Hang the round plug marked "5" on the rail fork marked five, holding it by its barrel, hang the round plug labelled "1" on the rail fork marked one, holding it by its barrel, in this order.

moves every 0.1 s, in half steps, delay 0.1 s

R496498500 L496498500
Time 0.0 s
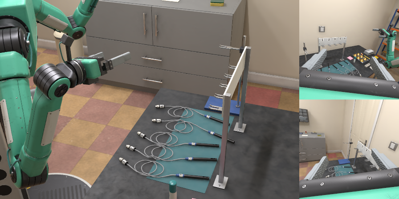C534 R472634508569507572571470436110e399715479 L471632657546508412412498453110e397704725

R498498502
R502500504504500502500
R511504507510500503500
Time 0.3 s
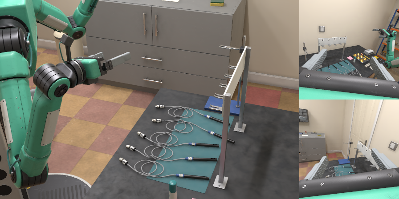C534 R472634508569507572571470436110e399715479 L471632657546508412412498453110e397704725

R519510510515500507500e493510509 L498500502
R527516514521498510500e487510509
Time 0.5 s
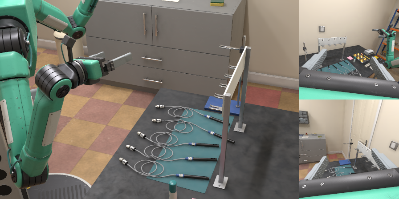C534 R474635509569506573571474435110e399716480 L471632657546508412412498453110e397704725

R534522517527498514500e483514516
R542530522534500517500e482520524
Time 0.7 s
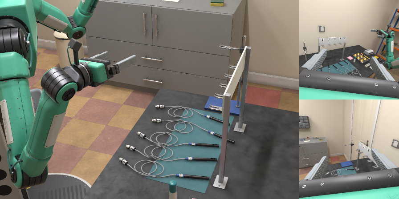C534 R477637510568503573572481434110e398717481 L471632658546508412412498453110e397704725

R551538526540502522500e478524528
R555548529544502524500e477526532
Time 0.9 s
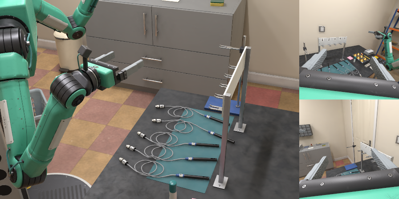C534 R482640513568498573573494432110e396719484 L471632657546508412412498453110e397704725

R559560535549502526500e471528535
R562574541553502531500e467528539
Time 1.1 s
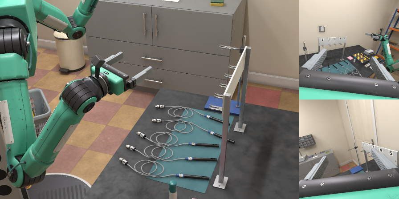C534 R488646516569492572573512432110e393722487 L471632658546508412412498453110e397704725

R562588547557504535500e462528546
R559600553560508537500e458528550
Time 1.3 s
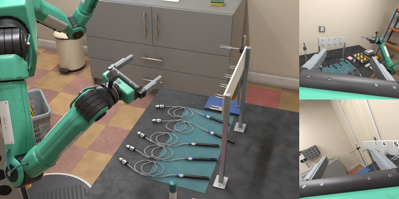C534 R495654520570486570569533436110e390725491 L471632658546508412412498453110e397704725

R554610559560510537500e456528550
R548612560557514533500e459526552
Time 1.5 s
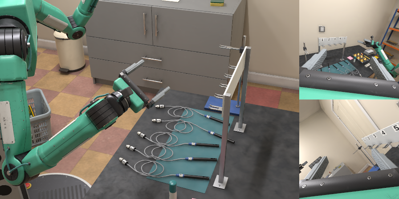C534 R502665525574481564562556445110e385728496 L471632657546508412412498453110e397704725

R540608561555518529500e463522554
R531598557554520525500e469520553
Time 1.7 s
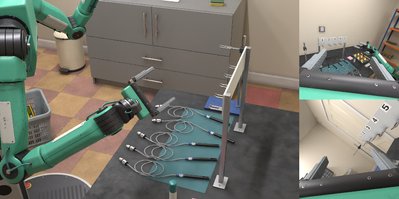C534 R508677532580478556551574456110e381731502 L471632658546508412412498453110e397704725

R523576550552522519500e476518550
R516558541556526515500e482516550
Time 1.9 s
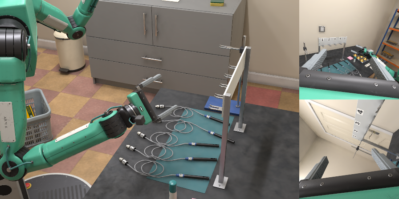C534 R511688538586475545541586469110e377733508 L471632658546508412412498453110e397704725

R510538527561526511500e488512549
R506528518569526510500e495512551
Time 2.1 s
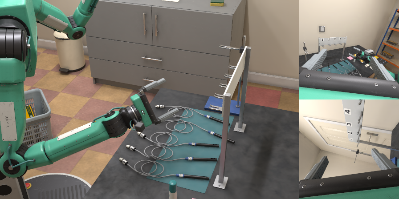C534 R513695543591473531534593483110e375735514 L471632658546508412412498453110e397704725

R501526508575526509500e500510548
R492522501581528507500e502510546
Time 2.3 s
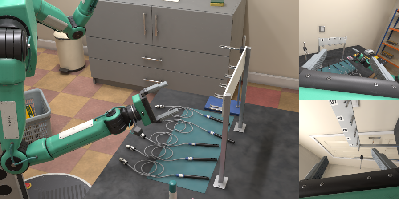C534 R514698545594471515529596504110e374736520 L471632658546508412412498453110e397704725

R490534499585528508500e505508552
R484546501587526510500e505508554
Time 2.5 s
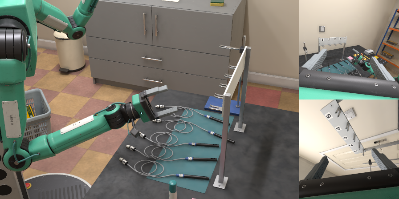C534 R514701546596471496529591530110e374737524 L471632658546508412412498453110e397704725

R478556506585526512500e505506552
R471564515581528513500e507506552
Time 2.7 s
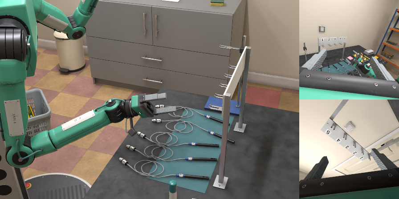C534 R512706546595479478530578555110e374738530 L471632658546508412412498453110e397704725

R464568525578530515500e507502552
R459572534572530518500e506502550
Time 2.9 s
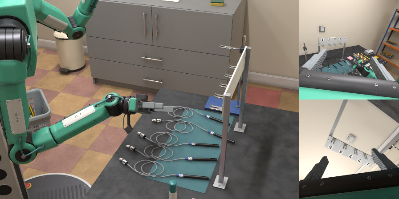C534 R509712548593492463534560573110e374739535 L471632658546508412412498453110e397704725

R453570540566528518500e506500548
R448568547560528519500e506500544
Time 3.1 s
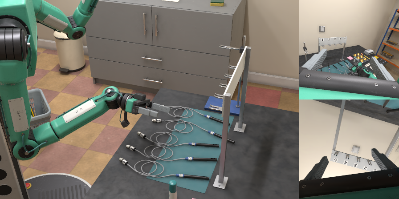C534 R505720552588509453540540582110e375739541 L471632658546508412412498453110e397704725

R444560551554528519500e508500541
R443556553548526520500e508498539
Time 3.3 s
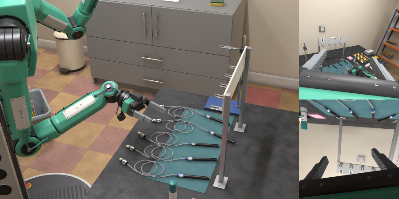C534 R499728557582526448547524585110e375739545 L471632658546508412412498453110e397704725

R443548553540524520500e505498536
R444540551534522519500e505496534
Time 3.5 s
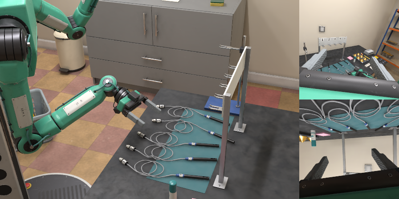C534 R493734563574541446554512583110e375739549 L471632658546508412412498453110e397704725

R446532547530520517500e505498530
R450526543526518518500e506498526
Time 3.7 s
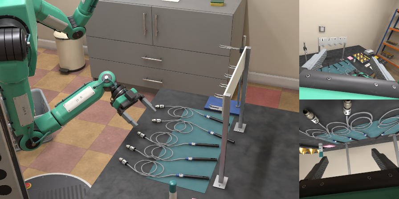C534 R487738569566553446560505580110e375738552 L471632658546508412412498453110e397704725

R455520536522514516500e506498524
R463514530515512513500e504496520
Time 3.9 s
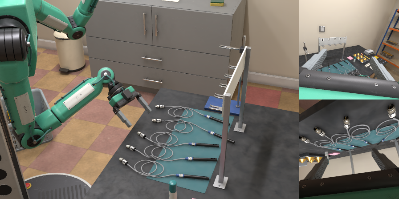C534 R481741574559562448566502576110e376738555 L471632658546508412412498453110e397704725

R470510523511510509500e503498516
R477506516509508507500e505498512
